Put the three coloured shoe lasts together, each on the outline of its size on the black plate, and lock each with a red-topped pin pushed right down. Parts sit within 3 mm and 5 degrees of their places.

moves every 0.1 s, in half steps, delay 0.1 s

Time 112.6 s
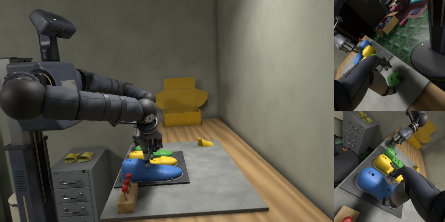C511 R476580455502600501502499600055t515513624i524583625m506583625r490540566l479539559e416516384 L462594542500600500534500594058t515489625i524417626m506417626r490460566l478461559e437536633

R479466431500536500500t500505500i500497500m500497500l500499500 L498528499
R472490412499546502500t500512499i500492499m500492499r500500498l500500498 L498520499t500492500i500508500m500509500
R472498406501546502500t500502500i500498500m500498500r500500501l500501500 Lt500488500i500512500m500512500
R474498407501546502500t500510499i499493500m500494499r500500499l501501499 Lt500488500i500512500m500513500
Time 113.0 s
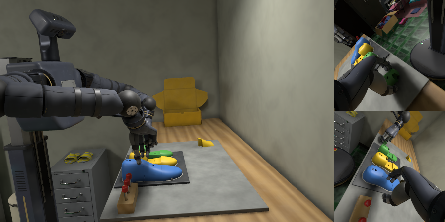C511 R471575438501600500532499595037t516523624i524576625m506575625r490540564l478539558e397514377 L462598542500600500534500594045t515483625i524423626m506424626r490460566l478461559e437538632

R473500408499546502500t499497501i500498501m500498501r500500502l501500501 Lt500489500i500513500m500513500
R473500408499546502500t500500501i500495500m500496500r500500501 Lt500500499i500502500m500502499
R471500408499544502500t500502500r500500501 Lt501486497i499505498m500506497r500500499l500500499
R477506424499536502500t501513497i500493498m500494498r500501498l500500498 Lt503471491i498510496m499511494r500500497l501500497
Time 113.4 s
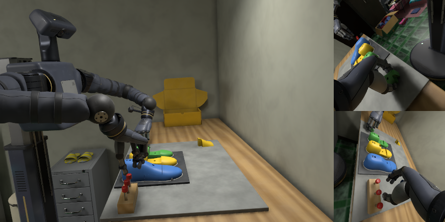C511 R465575418500600500562499579034t515523624i523572625m506572625r490540566l479539559e377515375 L462598542500600500534500594038t515482625i524429626m506428626r490460566l478461559e437537632

R485516452500524500500t500502500i500499500m500499500r500501500l500500501 Lt504463487i498516495m499516493
R495518475498512499500t501511497i499493499m500494499r500500499l500500499 Lt504465488r500500497
R498512491t499495501i500500501m500499501r500500501l500500501 Lt503465488i498519495m500518493r500500497l501500498
Rt500505499i500497500m500497500 Ll500500498
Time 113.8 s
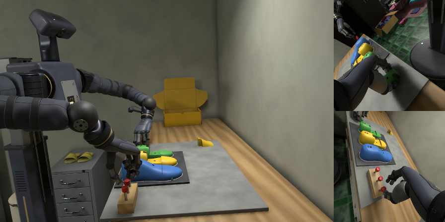C511 R463578411500600500571500571019t516532622i523566625m506567624r490540565l479539559e372515375 L462598542500600500534500594035t515479624i524429625m506428625r490460562l479461556e437537632

R499500502500500500500t499493502i501502501m500501501r500500501 Lr500500497l500500498
Lr500500497l500500498
L500488500
L500466500i497518495r500499497l500499498
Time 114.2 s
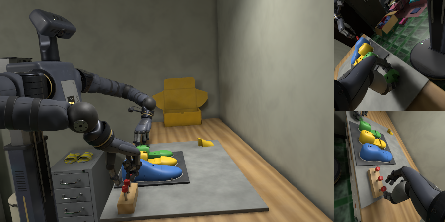C511 R463578411500600500571500571027t515526624i524568626m506568625r490540566l479539559e372515375 L462597542500600500534500594035t515479624i524429625m507428625r490460559l479461554e437537633

L504442493
L508422481500498500500e518470497
L516428461500490500500r499499499l500499499
L530452434501480498500
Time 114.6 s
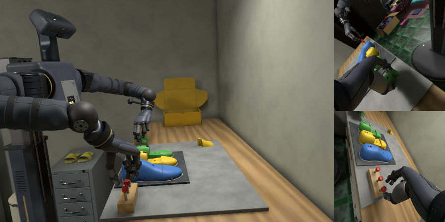C511 R462578411500600500571500571027t515525624i524568626m506568625r490540566l479539559e372515375 L464583538500600500531500595035t515479624i524429625m507429625r490459557l479459552e441532631

L540474416501474498500
L544482409498474499500m499518494r500499499l500499499
L542486408498474499500
L539488411499474498500e552496430
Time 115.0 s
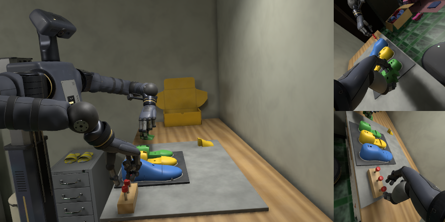C511 R463578411500600500571500571027t515525624i524568626m506568625r490540566l479539559e372515375 L472578519501600500512500599035t515479624i524429625m507429625r490458556l478458551e453533617

L533498426499478498500
L522514454501486498500
L511522478
L504512495499498498500
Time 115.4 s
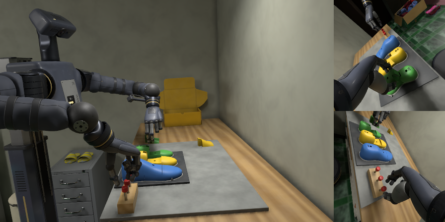C511 R463578411500600500571500571027t515525624i524568626m506568625r490540566l479539559e372514375 L477580507502600500501500600035t515479624i524429625m507429625r490458556l478458551e459534608

hold
L499500502
hold
L500502500
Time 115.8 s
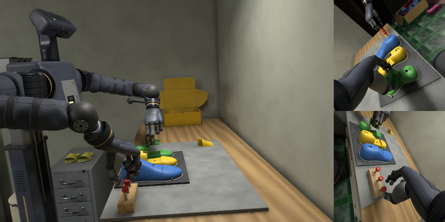C511 R463578411500600500571500571027t515525624i524568626m506568625r490540566l479539559e372514375 L477580507502600500501500600035t515479624i524429625m507429625r490458556l478458551e459534608

L498506499498500499500
L498510499497500497500
L499512502
L499512502
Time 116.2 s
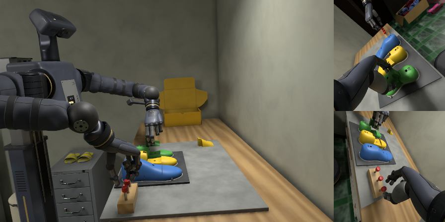C511 R463578411500600500571500571027t515525624i524568626m506568625r490540566l479539559e372514375 L477582507504600498501502600035t515479624i524429625m507429625r490458556l478458551e458536609

L500512500
L500510500
L500510500
L500510500
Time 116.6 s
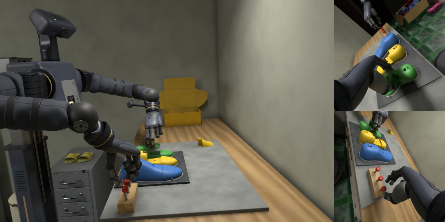C511 R463578411500600500571500571027t515525624i524568626m506568625r490540566l479539559e372514375 L477585507504600498501502600035t515479624i524429625m507429625r490458556l478458551e458537609

L500510500
L500510500500502500500
L498512499
L498512499
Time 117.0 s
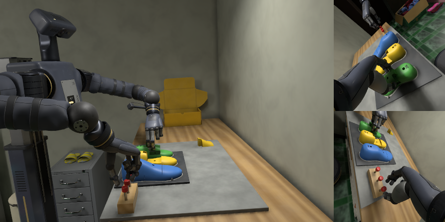C511 R463578411500600500571500571027t515525624i524568626m506568625r490540566l479539559e372514375 L477587507504600498502502600035t515479624i524429625m507429625r490458556l478458551e457538608

L498512499
L500510500
L499510502
L499512502
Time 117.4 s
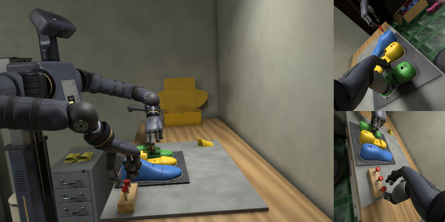C511 R463578411500600500571500571027t515525624i524568626m506568625r490540566l479539559e372514375 L477590507504600498502502600035t515479624i524429625m507429625r490458556l478458551e457539608

L500512500
L500508500
hold
hold
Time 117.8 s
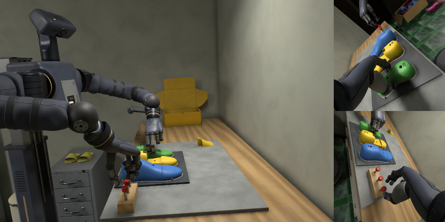C511 R463578411500600500571500571027t515525624i524568626m506568625r490540566l479539559e372514375 L477591507504600498502502600035t515479624i524429625m506429625r490458556l478458551e457540608

L500502500t501482496i499509498m499509497
Lt501500500i500501500m500501500
Lt500501500i500498500m500499500
Lt500502500i500497500m501497500
Lt500503500i500496500m500496500
Lt500507500i500493500m500493500r500501502l500501501
